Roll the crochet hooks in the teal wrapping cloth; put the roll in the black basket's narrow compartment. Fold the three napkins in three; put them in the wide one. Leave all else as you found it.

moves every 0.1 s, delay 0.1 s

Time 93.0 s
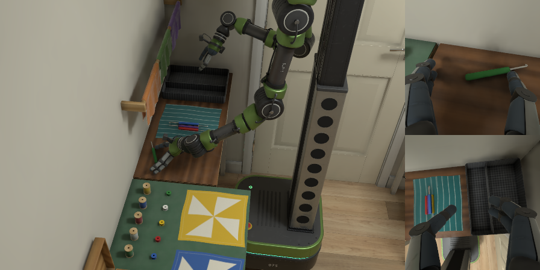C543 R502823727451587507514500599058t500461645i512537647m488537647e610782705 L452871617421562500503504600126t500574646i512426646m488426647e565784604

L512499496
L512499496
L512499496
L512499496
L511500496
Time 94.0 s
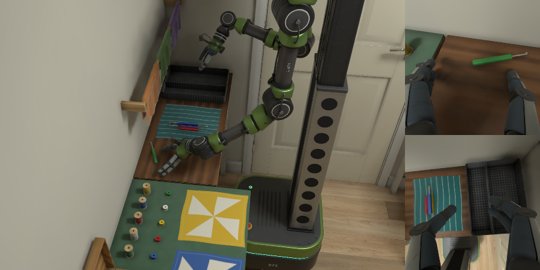C543 R501823727451587507514500599058t500461645i512537647m488537647e610782705 L460871614421562500503504600126t500575646i512426646m488426647e573785604

hold
hold
L500496500t500496500i500505500m500504500
L499493501t500488500i500512500m500512500
L497487502i500512500m500512500
L495483503t500490500i500511500m500511500
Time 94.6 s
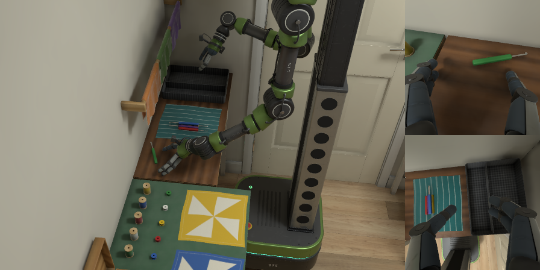C543 R501823727451587507514500599058t500461645i512537647m488537647e610782705 L460870614421562500503504600115t500567646i512435647m488435647e573785605

L493482503501501498500t500490500i500511500m500511500
L491484504502501496500t500489500i500512500m500511500
L489488504504502494500t500490500i500512500m500511500
L487492505505503492500t500490500i500512500m500511500
L486496505505504490500t500490500i500512500m500511500
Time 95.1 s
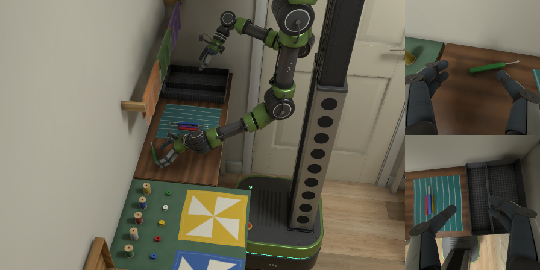C543 R502823727450587507514500599058t500461645i512537647m488537647e610782705 L456864616424565503505501600083t500552646i512452647m488451647e572785604

L486498506506504489500t500490500i500512500m500511500
L486498506506504488500t500489500i500512500m500512500
L486498506506504488500t500489500i500512500m500512500
L486498506506504488500t500488500i500512500m500512500
L486498506506504489500t500487500i500505500m500507500
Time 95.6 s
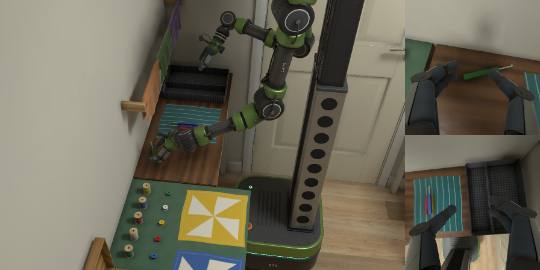C543 R501823727450587507514500599058t500461645i512537647m488537647e610782705 L450863618436576512510492599049t500536646i512470647m488468647e560784603

L485498506506504489500t500494500i500505500m500506500
L486499505506504489500t500497500i500501500m500501500
L487503505506503490500t500496498i500505499m500504499
L490507504505503491500t500498500i500501500m500501500
L493511503t500496499i500503499m500503499
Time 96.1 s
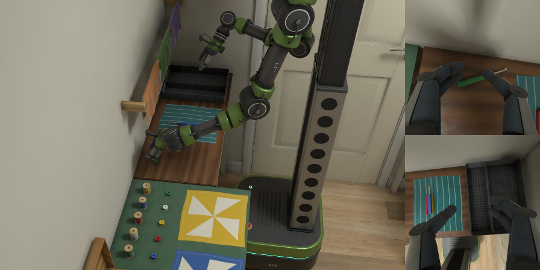C543 R501823727450587507514500599058t500461645i512537647m488537647e610782705 L445864621449583522513482598032t500525645i512477646m488476647e546780601

L496513501502501496500t500493498i500504499m500505499
L499513501t500499500i500499500m500501500
L500510500t500502501i500498501
L501506500
hold
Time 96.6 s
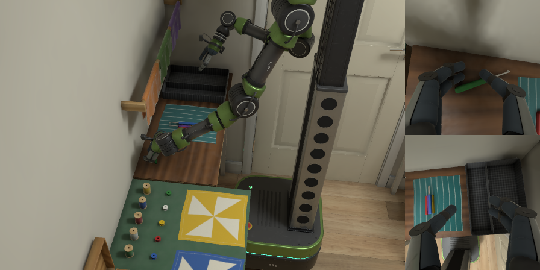C543 R502823727450587507514500599058t500461645i512537647m488537647e610782705 L443869621453585525513479597028t500523645i512477647m488478646e538778600

hold
hold
L502499502
L503500503
L506500505
L509500506
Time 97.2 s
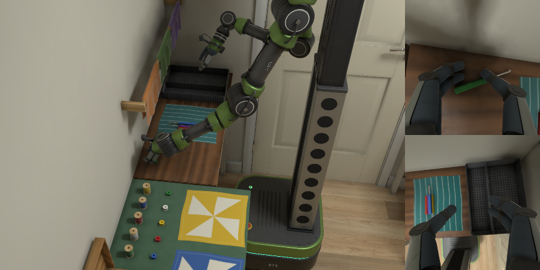C543 R502823727451587507514500599058t500461645i512537647m488537647e610782705 L444870622453585525513479597030t500524646i512477647m488477646e539778600

L512500506
L515500505
L516499504
L517499504
L516499505
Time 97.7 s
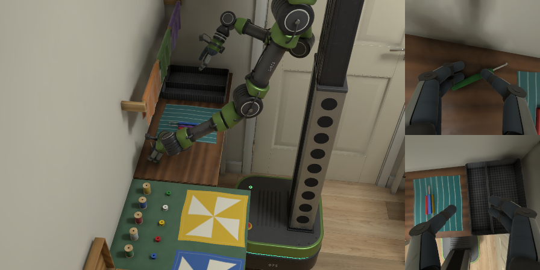C543 R502823727450587507514500599058t500461645i512537647m488537647e610782705 L449870624453585525513479597030t500524646i512477647m488477646e546780602

L516499506
L516499507
L515499508
L515500509
L513500510
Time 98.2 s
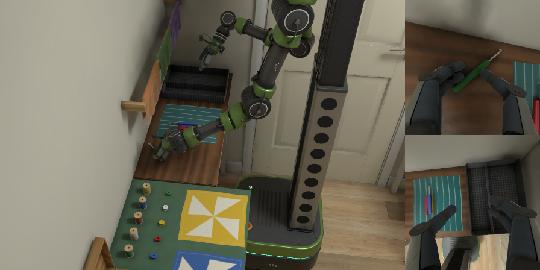C543 R502823727451587507514500599058t500461645i512537647m488537647e610782705 L455870627453585525513479597030t500524646i512477647m488477646e553783603

L513500511
L511499512
L510499512
L508499511
L506499509
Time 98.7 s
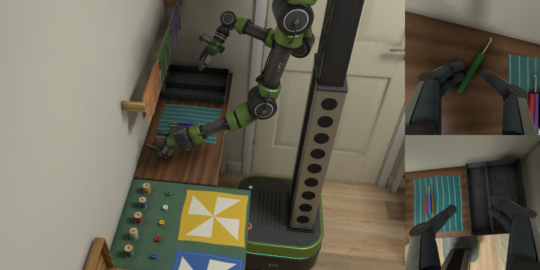C543 R502823727451587507514500599058t500461645i512537647m488537647e610782705 L459870631453585525513479597030t500524646i512477647m488477646e558784604

L505500506
hold
L502499502
hold
hold
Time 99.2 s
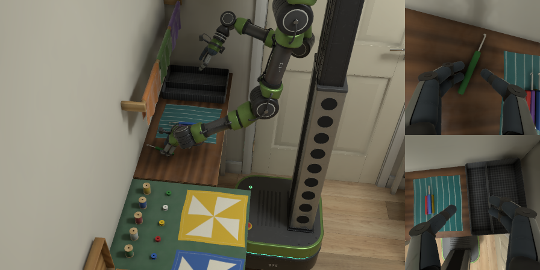C543 R502823727450587507514500599058t500461645i512537647m488537647e610782705 L460870633453585525513479597030t500524646i512477647m488477646e559784604

hold
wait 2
L501500500499501499500
L501500499497502498500
L502499499496504497500
L502499498494505496500
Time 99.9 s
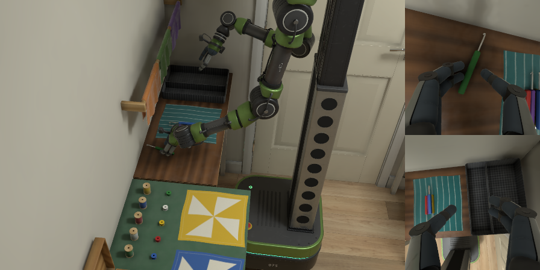C543 R502823727450587507514500599058t500461645i512537647m488537647e610782705 L461870633454586524514481597030t500524646i512477647m488477646e559784604

L502499498493506494500
L503499498492506493500
L503499498491506492500
L503499498491507492500
L502500498491507492500
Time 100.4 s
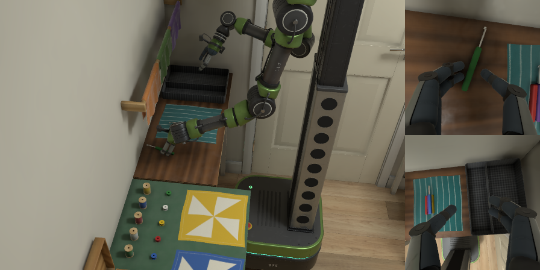C543 R502823727450587507514500599058t500461645i512537647m488537647e610782705 L462870632464591518521489597030t500524646i512477647m488477646e555783605

L503500498491508492500
L502501498491508492500
L503502498492508492500
L502503499492508493500
L502503500492509493500
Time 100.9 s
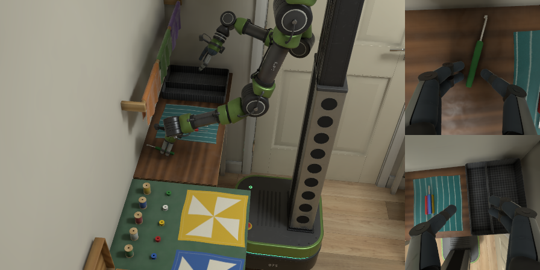C543 R502823727450587507514500599058t500461645i512537647m488537647e610782705 L463871631476596510531498595030t500524646i512477647m488477646e549781606

L502503500493508493500
L502502500494507494500
L502502500495506495500
L502501500496504496500
hold
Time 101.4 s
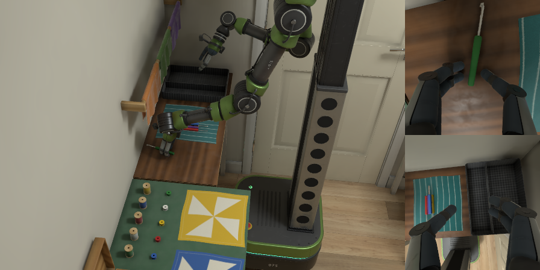C543 R501823727451587507514500599058t500461645i512537647m488537647e610782705 L463872631484599503541504591030t500524646i512477647m488477646e542779607

hold
hold
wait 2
Lt500495500i500506500m500505500
hold
Lt500495500i500506500m500505500
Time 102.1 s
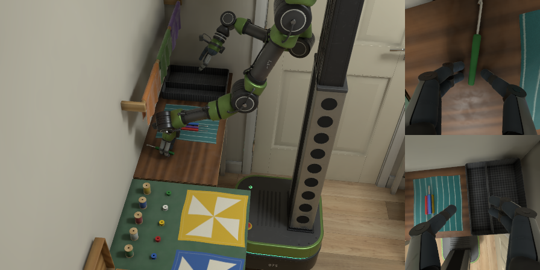C543 R502823727450587507514500599058t500461645i512537647m488537647e610782705 L463872631486599502542504591025t500522646i512479647m488479647e541779608

Lt500495500i500506500m500505500
Lt500495500i500506500m500505500
Lt500495500i500506500m500505500
Lt500495500i500506500m500505500
Lt500499500i500501500m500505500
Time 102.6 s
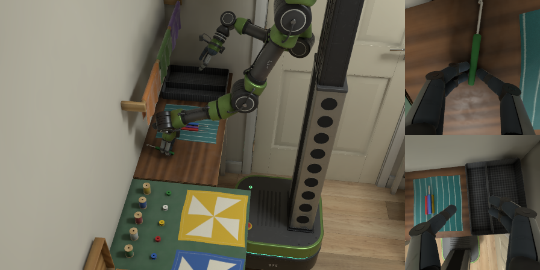C543 R502823727450587507514500599058t500461645i512537647m488537647e610782705 L463872631486599502542504591011t500515646i512488647m488487647e541779608

Lt500497499i500503499m500502500
Lt500493497i500506497m500504498
Lt500489495i500509496m500507497
Lt500489495i500509496m500508496
Lt500489496
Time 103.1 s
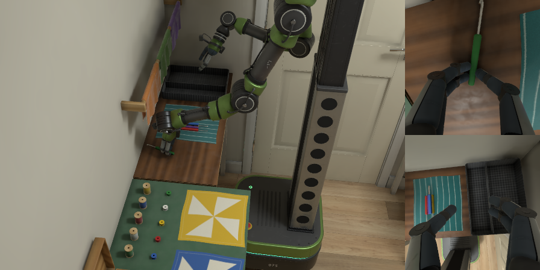C543 R501823727451587507514500599058t500461645i512537647m488537647e610782705 L463873631486599502542504591008t500513645i512489647m488488647e541779608

L501500500i500509496
Lt500490496
hold
hold
L504495500
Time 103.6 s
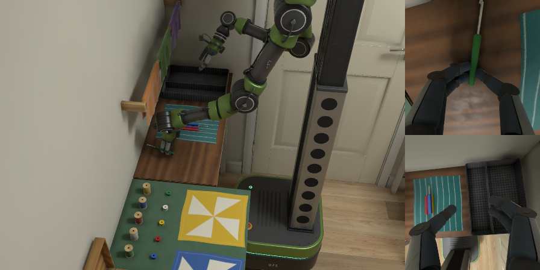C543 R502823727450587507514500599058t500461645i512537647m488537647e610782705 L463873631486599502542504591008t500513645i512489647m488488646e541779608

L507490501
L513484503
L517480507500499500500
L521481515501497500500
L523484524501495500500
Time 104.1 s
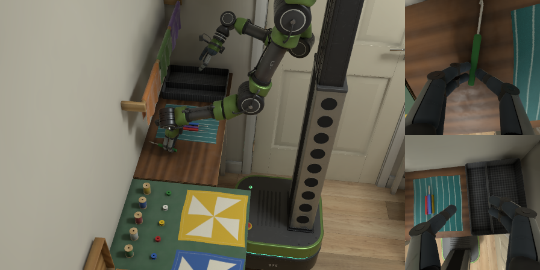C543 R502823727450587507514500599058t500461645i512537647m488537647e610782705 L468867633486599502541504591008t500513645i512489647m488488646e550782607

L524489532501492500500
L524492537501491500500
L525494539502490500500
L525495540502490500500
L525495540502490500500
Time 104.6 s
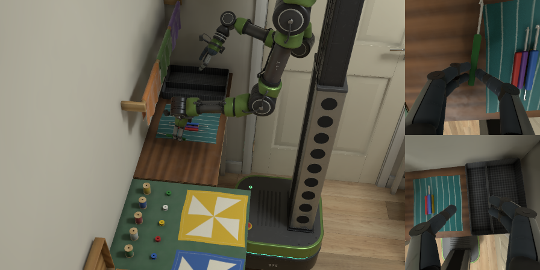C543 R502823727451587507514500599058t500461645i512537647m488537647e610782705 L478864648486599501529503596008t500513645i512489647m488488646e561784608

L525496540502490500500
L525497540502490500500
L523498539502491500500
L519503536502493500500
L514507531502495500500
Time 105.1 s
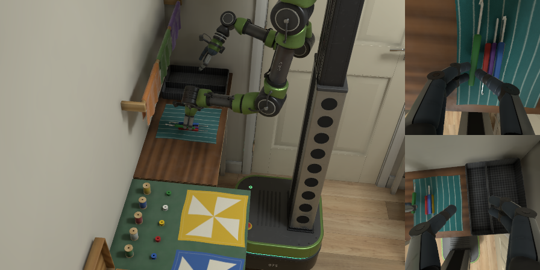C543 R502823727450587507514500599058t500461645i512537647m488537647e610782705 L487863664486599501516501599008t500513645i512489647m488488646e566784609

L509510523
L505509516
L503506509
L502503504
hold
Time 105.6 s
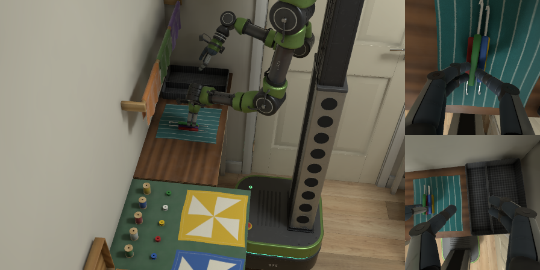C543 R501823727451587507514500599058t500461645i512537647m488537647e610782705 L489866671486599502514500599008t500513645i512489647m488488646e565784610

hold
hold
L500501499
L500502499
L500502499
hold
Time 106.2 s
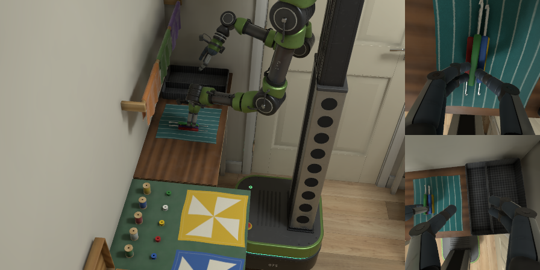C543 R502823727451587507514500599058t500461645i512537647m488537647e610782705 L489867671486599502514500599008t500513645i512489647m488488646e565784610

hold
hold
Lt500493498i500507498m500506498
Lt500498499i500502499m500502499
Lt500501500i500499500m500499500
Lt500502500i500498500m500498500
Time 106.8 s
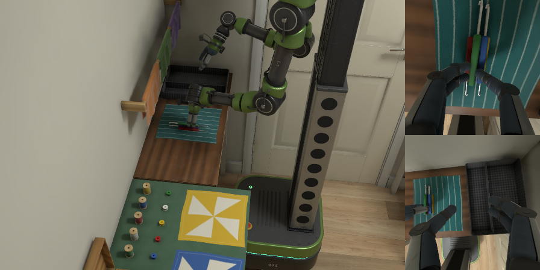C543 R502823727450587507514500599058t500461645i512537647m488537647e610782705 L489867671486599502514500599010t500514645i512488647m488487646e565784610

Lt500503500i500497500m500497500
Lt500504500i500496500m500496500
Lt500510500i500490500m500491500
Lt500508500
Lm500494500
